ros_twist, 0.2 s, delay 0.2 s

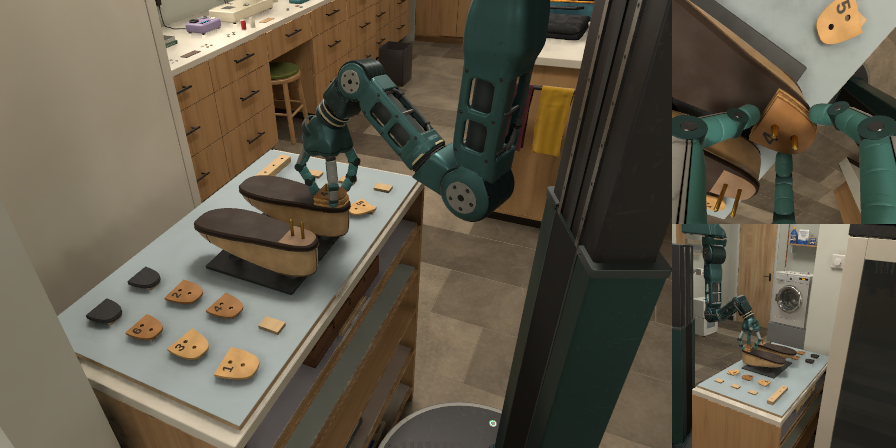R 328 -179 134, 0 1 -100, -94 34 0, 54, tips 0 -35 152, 31 18 152, -31 18 152. Base. Camera 243 709 664, 7 -82 -57, -100 -5 -5

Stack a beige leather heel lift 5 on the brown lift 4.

twist: {linear: {x: 0.014, y: -0.022, z: 0.084}, angular: {x: 0.00, y: 0.00, z: 0.00}}
gripper: {position: 0.064}
thumb: {thumb_x: 0.000, thumb_y: -0.007, thumb_z: 0.005}
index: {index_x: 0.000, index_y: 0.000, index_z: 0.000}
middle: {middle_x: 0.001, middle_y: 0.001, middle_z: 0.005}
cmd_vel: {linear: {x: 0.000, y: 0.000}, angular: {z: 0.00}}
